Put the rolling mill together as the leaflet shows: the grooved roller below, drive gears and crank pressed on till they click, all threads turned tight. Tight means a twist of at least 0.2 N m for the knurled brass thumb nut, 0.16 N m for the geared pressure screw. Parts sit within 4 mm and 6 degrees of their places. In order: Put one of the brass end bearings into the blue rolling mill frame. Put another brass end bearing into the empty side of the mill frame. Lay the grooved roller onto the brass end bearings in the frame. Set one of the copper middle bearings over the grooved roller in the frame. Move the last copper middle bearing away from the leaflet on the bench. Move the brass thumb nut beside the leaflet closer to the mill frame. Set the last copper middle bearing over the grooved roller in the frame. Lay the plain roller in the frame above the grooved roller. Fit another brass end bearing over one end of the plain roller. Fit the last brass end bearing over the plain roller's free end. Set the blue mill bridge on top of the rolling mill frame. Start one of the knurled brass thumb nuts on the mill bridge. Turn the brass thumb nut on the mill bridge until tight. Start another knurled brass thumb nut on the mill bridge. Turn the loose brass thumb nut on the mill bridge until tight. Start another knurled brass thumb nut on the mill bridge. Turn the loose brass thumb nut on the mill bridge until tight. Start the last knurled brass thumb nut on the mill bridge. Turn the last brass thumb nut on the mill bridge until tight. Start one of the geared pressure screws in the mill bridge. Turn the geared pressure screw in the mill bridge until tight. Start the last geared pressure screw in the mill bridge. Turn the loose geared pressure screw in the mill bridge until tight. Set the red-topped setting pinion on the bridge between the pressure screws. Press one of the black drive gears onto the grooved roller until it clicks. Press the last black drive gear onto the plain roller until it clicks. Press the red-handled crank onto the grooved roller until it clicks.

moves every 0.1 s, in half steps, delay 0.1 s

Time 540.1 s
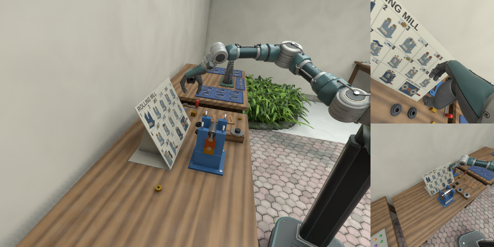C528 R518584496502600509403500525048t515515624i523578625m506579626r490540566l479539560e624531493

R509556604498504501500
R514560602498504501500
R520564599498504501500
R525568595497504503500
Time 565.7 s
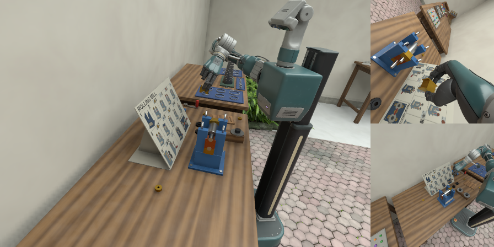C528 R534571477462593502479494402024t514528624i523567625m506567625r490543556l478541551e555543579

R530502376494498505500e415454378
R525506377495498507500t502520494
R520514377495498507500
R515522378497498505500
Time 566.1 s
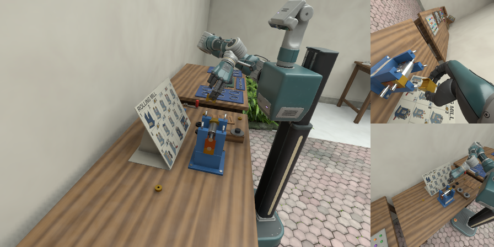C528 R539571452459591499480490402024t514528624i523566625m506567625r490543556l478541551e536534553

R510534387497498505500
R508542403497498505500e472512395
R505544432497498505500
R504540459
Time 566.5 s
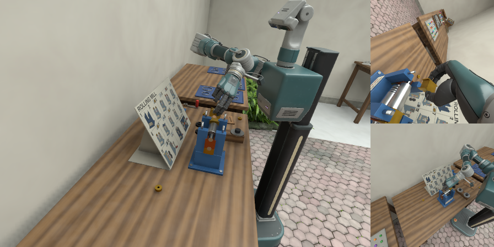C528 R541578429456590497482488402024t514528624i523567625m506567625r490543556l478541551e527533526

R501526483
Rt503520494
hold
hold
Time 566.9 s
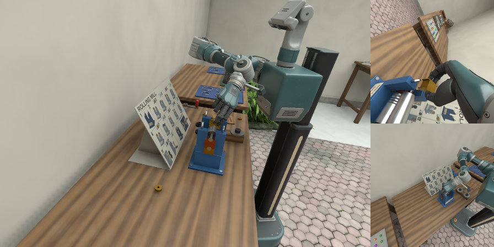C528 R541583423455589496482487403024t515528624i523567625m506567625r490543556l478541551e525537520

R503498497
hold
R500502500500502500500
R497506505502506499500
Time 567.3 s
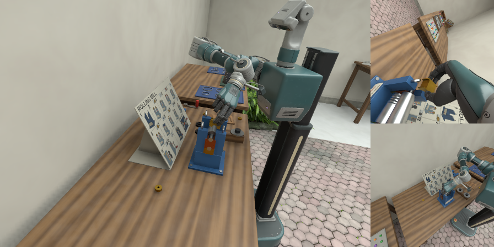C528 R541583423455589496482486403024t515527624i523567625m506566625r490543556l478541551e525537520

R495512507502506499500
R498516504
R502518499
R503516497
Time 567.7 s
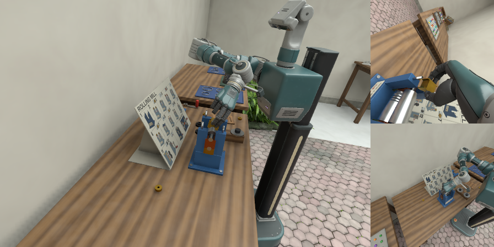C528 R540586424455589498479487403024t515527624i523567625m506566625r490543556l478541551e525538520

R503510497
R505504496
R503504492505500496500
R498508491509502486500
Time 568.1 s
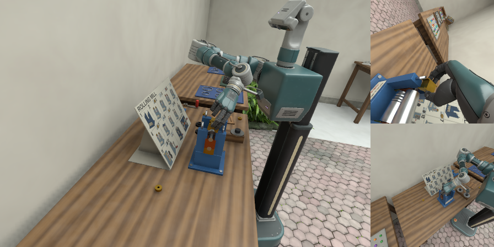C528 R540588424455589498479487403024t515527624i523567625m506566625r490543556l478541551e524540520

R496506493510502484500
R499502496506500489500
hold
hold
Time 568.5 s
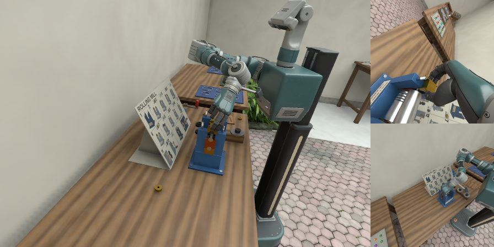C528 R540590423463593503478495403024t515527624i523566625m506566625r490543556l478541551e524540519

R499504496505500493500
R495510494509500486500
R495514494511500482500
R498516494508500485500
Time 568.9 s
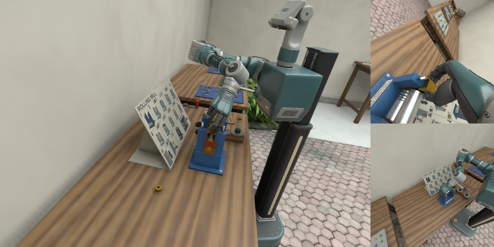C528 R539591423469595507478500403024t515527624i523566625m506566625r490543556l478541551e524540518

R499520496505500490500
R502522499
R502516499e500504500
R503506497
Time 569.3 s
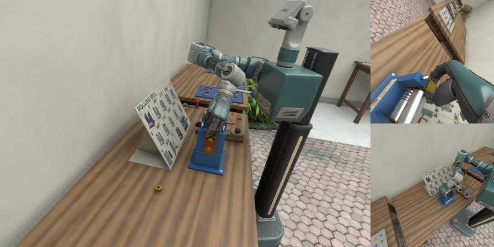C528 R539595423475596510478505403024t515527624i523566625m506566625r490543556l478541551e524543518

Rt503520493m500491497
hold
Rt503516496i499492498m500494498
Rt501505499i500497499m500498499
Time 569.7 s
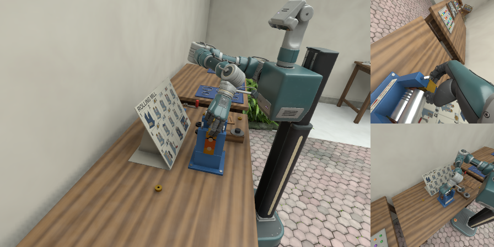C528 R539595423475596511478505403024t515527624i523566625m507566625r490543556l478541551e524542517

R502500499t500499500i500501500m499500500
R502500499t500499500i500502500m500501500
Rt500498500i500502500m500502500
R502498499t500498500i500502500m500503500
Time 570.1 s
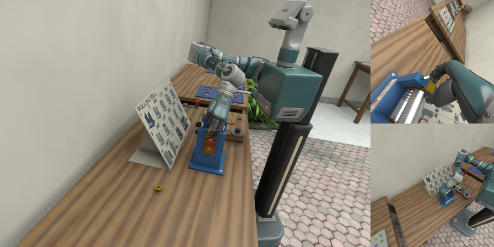C528 R539595423475596511478505403027t515525624i523568625m506568625r490543556l478541551e524542518

R502496499t500494500i500505500m500506500r500499501l500499501
R502490499t500488500i500511500m500511500r500498504l500499504
R503482497t500489500i500511500m500511500r500499503l500499503
R503470497r500499507l501499506
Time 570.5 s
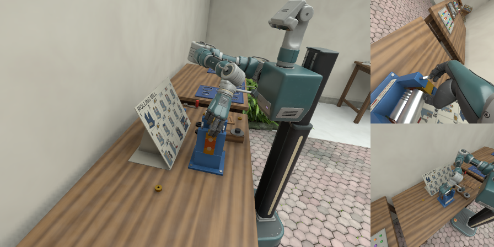C528 R539594423475596510478505403043t515517624i524576625m506576625r490541559l478540553e524542518

R503458500r500499505
R505444512r500499505l501499504
R508436527499500498500r500500502
R511446562499502496500r500500502l500500501
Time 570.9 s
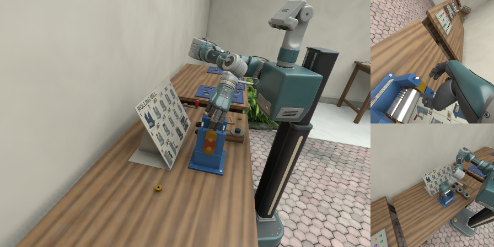C528 R539585424475596510478505403053t515512624i524581625m506581625r490540565l479539559e525537519

R513462594498502494500l500500501
R511476616496502493500e530508628
R507484621496500493500e542516639
R502490621498500491500
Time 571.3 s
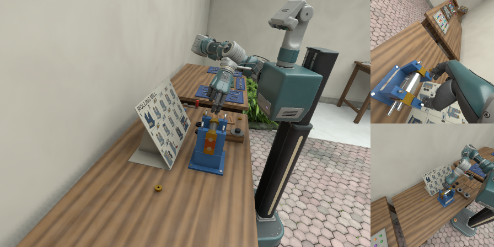C528 R541577444479597508477503403054t515512624i524581625m506581625r490540566l478539560e529536538

R496496617498500491500
R491500617498502491500
R485502617498502491500
R481504618498502491500
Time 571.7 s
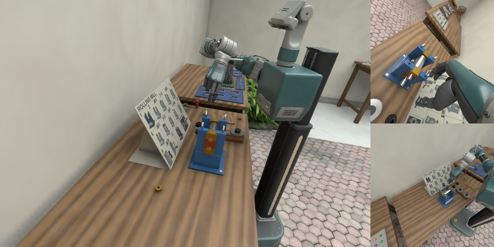C528 R540577468484599506477502403054t515512624i524581625m506581625r490540566l478539560e542543566

R475508617498502491500
R470512614499502493500
R465516612498502494500
R461520611498500494500
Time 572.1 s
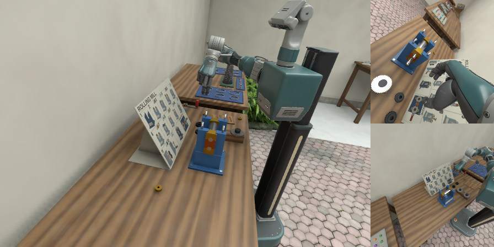C528 R535579492490599504476501403054t515512624i524581625m506581625r490540566l478539560e564552587

R457522612499500493500
R453528607499502493500
R449532603499502493500
R446538600499502493500
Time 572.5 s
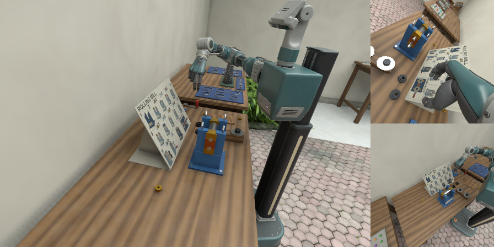C528 R526584515496600501475500403054t515512624i524581625m506581625r490540566l478539560e583556595

R444542597498500494500
R443550593499500496500
R442556588
R442564580
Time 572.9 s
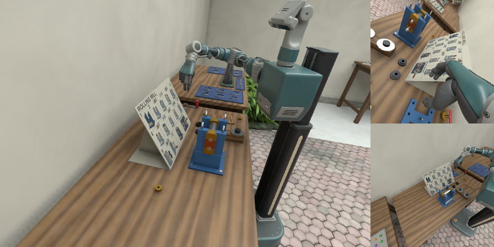C528 R514593534500600499475499403054t515512624i524581625m506581625r490540566l478539560e588557596

R443572571
R448582562e473510494
R453590552e469510492
R463592537
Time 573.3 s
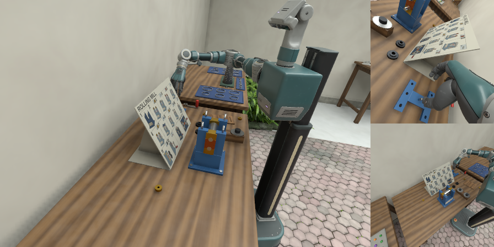C528 R503608549500600499475499403054t515512624i524581625m506581625r490540566l478539560e584560595

R476588524
R489572512
R495552504503500500500
R500528500
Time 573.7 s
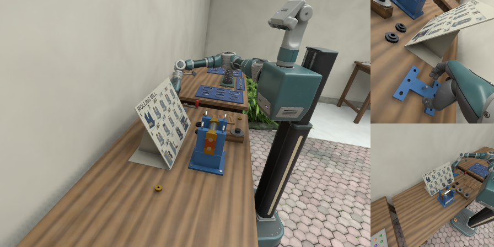C528 R498625554500600499475499403054t515512624i524581625m506581625r490540566l478539560e579563594

hold
hold
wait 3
R500496500
hold
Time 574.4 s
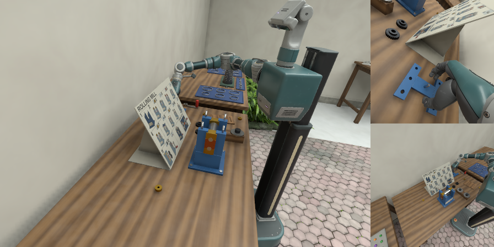C528 R497628554500600500475500403054t515512624i524581625m506581625r490540566l478539560e578564593

hold
hold
R501516492
R499534487501500502500
R499542487
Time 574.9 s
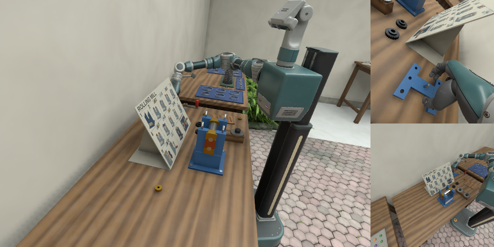C528 R497628554500600499475500403054t515512624i524581625m506581625r490540566l478539560e577564593

R499538493
R502534496
R503528497
R503516497
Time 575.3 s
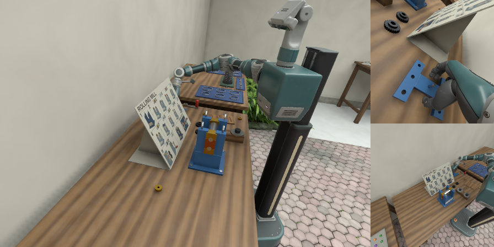C528 R496637552500600500475500403054t515512624i524581625m506581625r490540566l478539560e576566592

hold
hold
hold
R502498499t500506500i500494500m500495500
Rt500512500i500489500m500489500
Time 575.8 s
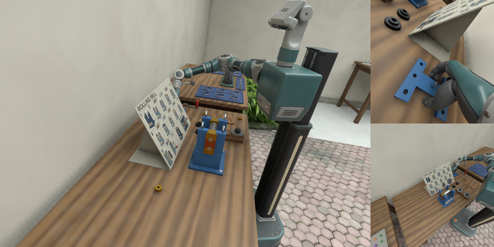C528 R497639552500600500475500403053t515512624i524581625m506581625r490540566l478539560e575567592

Rt500512500i500488500m500488500
Rt500503500i500497500m500496500
Rt501508498i499497499m500497498r500500499l500500499
Rt502525493i499489497m499490496r500500497l501500497
Rt504538485i498481495m499483493
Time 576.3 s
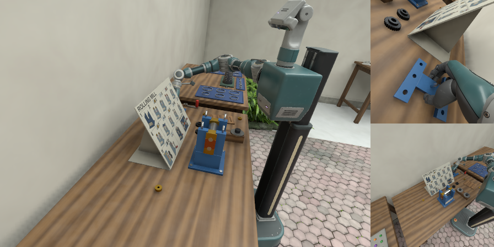C528 R496639552500600500475500403037t515521624i524573625m506573625r490540566l478539560e575567592

Ri498481495r500500497
R502492499t504538485i498478494m499479493r500500497l501501497
R502482499
R500468497r500500497
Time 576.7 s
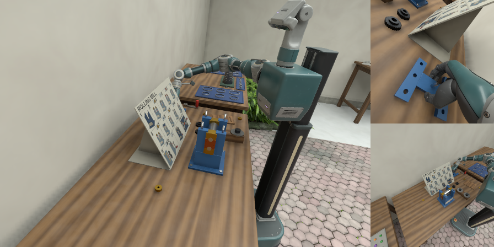C528 R497639552500600500475500403033t515524624i523573625m506573625r490540562l479539556e575567592

R500448497r500500497l500500498
R502432496
R502414496t504537486i498480495m500482493r500501497l500500498
R500400497t504536486i498481494l500501498
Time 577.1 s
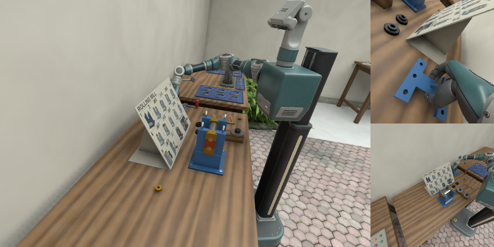C528 R497631552500600500475500403033t515523624i524572625m506572625r490540559l479540553e577565593

R500390497498500501500t503535487i498481495m500483493e504474505
R502384496t503534488i498482495r500501499
R502380496t503533488m499484494l500501499
R503382497t503532489i498483495r499501499
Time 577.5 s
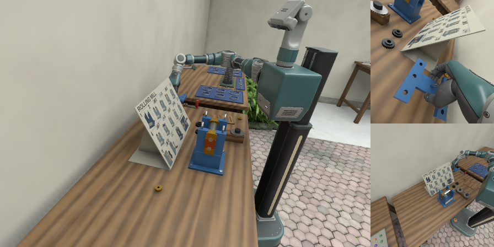C528 R496611552499600500475499403034t515523624i524571625m507572625r490541557l479541552e578560594

R502382499r499501499
R500382497r499502499
R502382496t503532489
R502386496r500501500e473472487
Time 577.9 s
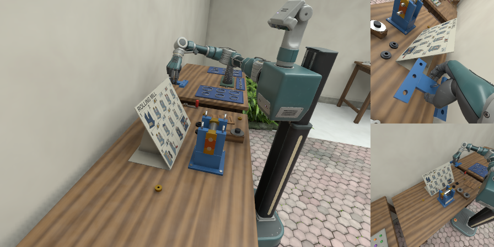C528 R496588552499600500475500403034t515523624i524571625m506572625r490542556l478542551e576557593

R503394497
R502410496
R503430497
R503454497
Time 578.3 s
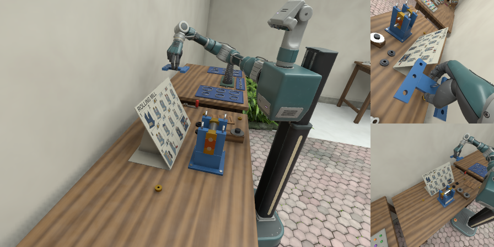C528 R496568552499600500475500403034t515523624i524571625m506572625r490543556l478542551e572552591

R503476497
hold
hold
hold
